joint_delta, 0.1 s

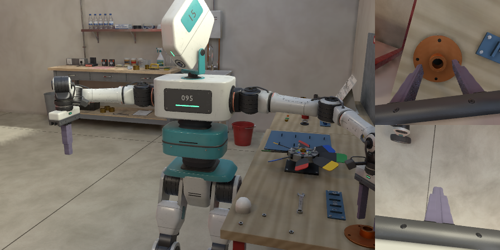R joints 85 74 -67 106 -86 108 -57, 405 -399 184, 0 0 -100, 100 -1 0, 0. L joints 80 83 -87 61 -88 84 -82, 374 677 51, 0 0 -100, -87 -50 0, 68. Torso joints 353. Base. Camera 1551 468 651, -92 -31 -26, -31 95 -1

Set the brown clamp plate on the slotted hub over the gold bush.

R500500500500500500500501 L495500498501502493501500
